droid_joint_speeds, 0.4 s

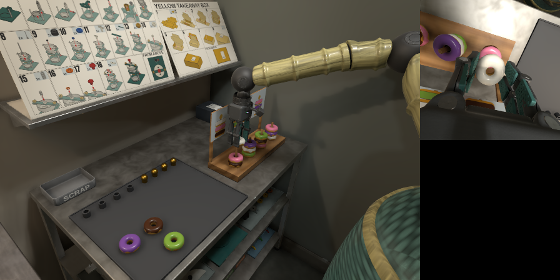R joints 130 31 51 99 -57 -72 29, 755 -127 151, -1 0 -100, -37 93 1, 48. Torso joints 456. Base. Camera 30 417 647, 75 -44 -49, -48 -87 4

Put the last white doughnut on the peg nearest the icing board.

[-0.08, 0.01, -0.02, 0.05, -0.08, 0.09, 0.02, 0.57, 0.000, 0.000, 0.000, 0.000]
